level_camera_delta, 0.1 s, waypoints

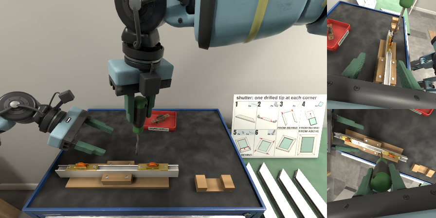R -56 216 260, -15 99 0, 85 13 52, 33. L -172 337 284, 82 57 1, -1 2 -100, 70. Base. Head 0 38. Camera 479, 0 61 79, 100 0 0

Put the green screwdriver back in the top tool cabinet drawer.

R524498512507475526469 L512471508500500500486 B500500500 E498502
